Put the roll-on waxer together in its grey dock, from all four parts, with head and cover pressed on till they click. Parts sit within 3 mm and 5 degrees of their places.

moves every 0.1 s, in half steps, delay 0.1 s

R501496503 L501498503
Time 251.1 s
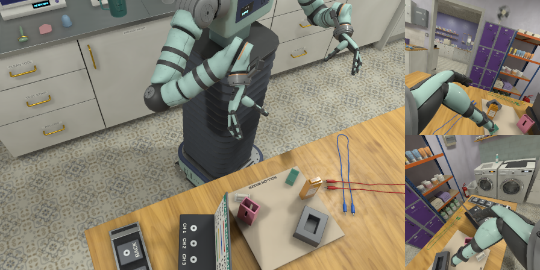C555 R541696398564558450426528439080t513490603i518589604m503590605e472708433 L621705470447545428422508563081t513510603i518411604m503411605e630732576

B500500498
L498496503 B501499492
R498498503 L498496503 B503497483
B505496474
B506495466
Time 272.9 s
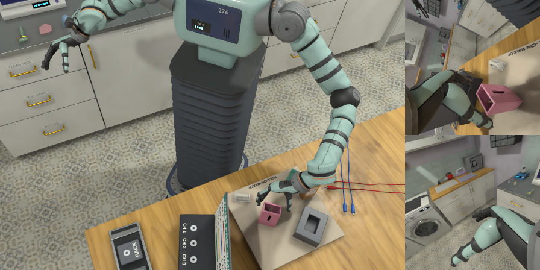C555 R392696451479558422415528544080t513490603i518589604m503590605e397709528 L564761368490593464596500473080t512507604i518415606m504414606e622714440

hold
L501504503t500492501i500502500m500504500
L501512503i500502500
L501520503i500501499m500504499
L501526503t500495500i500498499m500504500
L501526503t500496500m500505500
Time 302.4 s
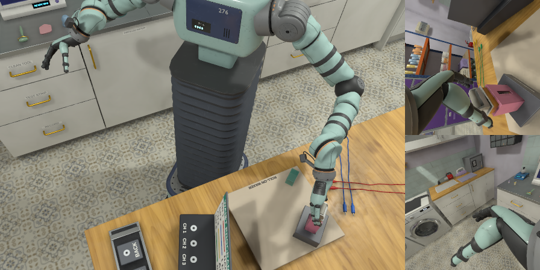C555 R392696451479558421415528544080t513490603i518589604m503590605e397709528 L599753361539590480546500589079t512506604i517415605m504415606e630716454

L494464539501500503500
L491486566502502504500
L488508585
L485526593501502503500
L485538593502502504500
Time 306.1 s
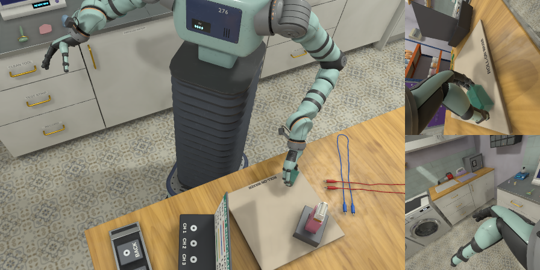C555 R392696451479558421415528544080t513490603i518589604m503590605e397709528 L591787409532593481551500586059t513496604i518424606m504424606e627725496

Lt500496500i500504500m500505500
Lt500496500i500504500m500505500
Lt500501500i500499500m500500499
Lt500489499i500505500m500503499
Lt501478497i500512499m500506499
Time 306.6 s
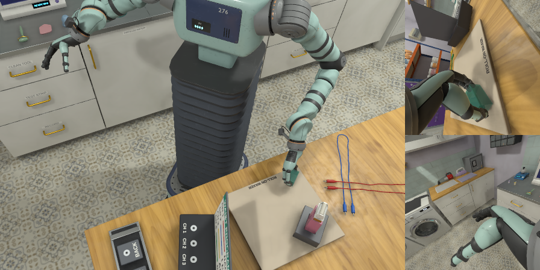C555 R392696451479558421415528544080t513490603i518589604m503590605e397709528 L591788409532593481551500586051t513492604i518428606m504428605e627725496

Lt502471495i499518498m500510499
L500488500t502473495
L500474500t502472494i499519497m500512498
L501456498
L502436494500498500500
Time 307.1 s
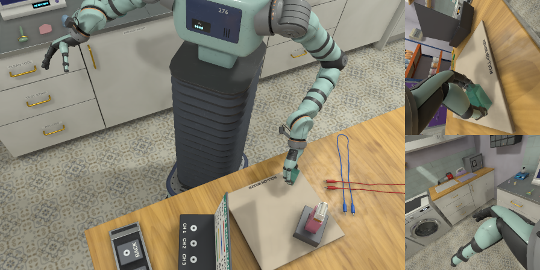C555 R392696451479558421415528544080t513490603i518589604m503590605e397709528 L591784409532593481551500586048t513490605i517429605m504429605e628724496

L504416483
L504402472501498498500
L507402459501496498500
L510406444
L512418429502498501500
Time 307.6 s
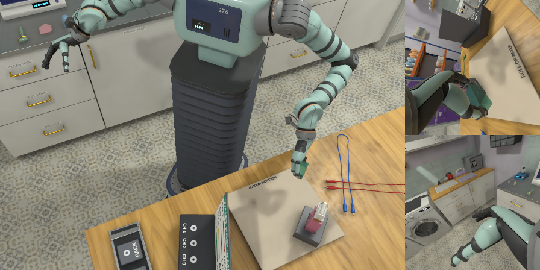C555 R392696451479558421415528544080t513490603i518589604m503590605e397709528 L592760402533593482549499587048t513490605i517430605m504429605e634718489

L514430419502496501500
L516442408
L517456404500498500500
L516470408500498500500
L515482417498498499500
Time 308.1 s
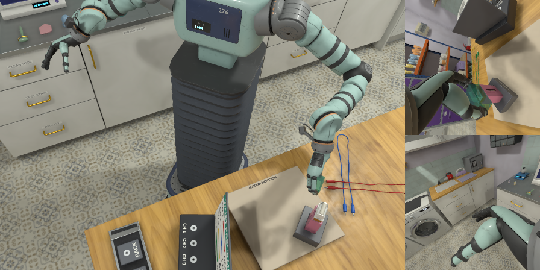C555 R392696451479558421415528544080t513490603i518589604m503590605e397709528 L596744377533593485547498588048t513490605i517430605m504429605e637711465

L513494432498498499500
L509504449
L506508468
L504508486
L500502496
